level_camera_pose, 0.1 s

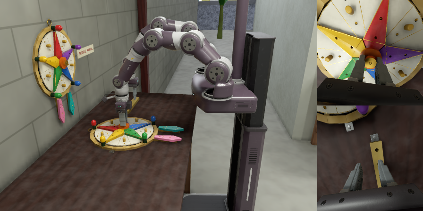R -181 549 1501, 0 100 0, -98 0 19, 39. L -191 579 1212, 0 100 0, 13 0 99, 27. Base. Camera 642, -1 37 93, 100 2 0
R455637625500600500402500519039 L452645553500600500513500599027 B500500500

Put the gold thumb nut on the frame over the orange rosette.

L452645553500600500513500599042
